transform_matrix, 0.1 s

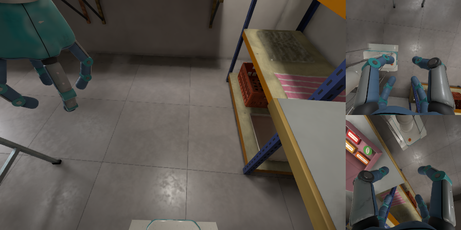R 321 -162 1088, -7 -6 -100, 97 21 -8, 82, tips 0 -47 123, 48 0 123, 0 48 123, -48 0 123. L 332 183 923, -1 20 -98, 67 73 14, 54, tips 0 34 123, 34 0 123, 0 -33 123, -34 0 123. Base. Head 1 51. Camera 155 2 1089, 63 1 -78, 2 -100 0
right matrix: -0.214 0.974 -0.071 0.321 0.976 0.210 -0.060 -0.162 -0.043 -0.082 -0.996 1.088; gripper: 0.082; thumb: 0.000 -0.047 0.123; index: 0.048 0.000 0.123; middle: 0.000 0.048 0.123; ring: -0.048 0.000 0.123
left matrix: -0.745 0.667 -0.014 0.332 0.652 0.732 0.198 0.183 0.143 0.138 -0.980 0.923; gripper: 0.054; thumb: 0.000 0.034 0.123; index: 0.034 0.000 0.123; middle: 0.000 -0.033 0.123; ring: -0.034 0.000 0.123
base: 0.000 0.000 0.000
head: 0.024 0.889

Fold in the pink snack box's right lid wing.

right matrix: -0.214 0.974 -0.072 0.319 0.976 0.210 -0.060 -0.162 -0.043 -0.083 -0.996 1.089; gripper: 0.081; thumb: 0.000 -0.047 0.124; ring: -0.047 0.000 0.123
left matrix: -0.745 0.667 -0.011 0.331 0.653 0.731 0.198 0.182 0.140 0.140 -0.980 0.923; middle: 0.000 -0.034 0.124
base: 0.018 0.000 0.000
